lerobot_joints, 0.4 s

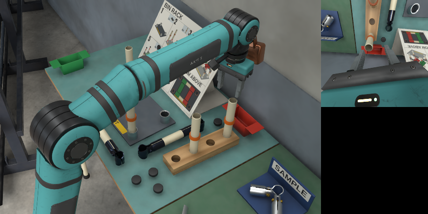R joints 30 12 77 0 90 -10, 685 -356 1037, 0 0 -100, 34 94 0, 56. Camera -215 -468 1798, 68 26 -69, 35 -94 0
{"j1.pos": 29.8, "j2.pos": 11.9, "j3.pos": 77.4, "j4.pos": 0.3, "j5.pos": 90.5, "j6.pos": -9.7, "grip.pos": 50}

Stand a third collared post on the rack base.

{"j1.pos": 31.3, "j2.pos": 12.2, "j3.pos": 78.2, "j4.pos": 0.0, "j5.pos": 89.2, "j6.pos": -11.2, "grip.pos": 50}
